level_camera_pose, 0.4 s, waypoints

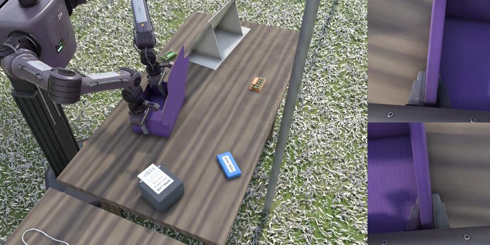R -223 1131 1026, 13 99 -3, -28 0 -96, 9. L -154 1133 1262, 26 96 -7, -26 0 -96, 9. Base. Camera 1156, -4 73 68, 100 6 0
R444783507513599497472500404009 L462783565526596493474500404009 B500500500

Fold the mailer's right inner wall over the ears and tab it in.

R444786506527596492471500404009 L462785566528596492473500404004
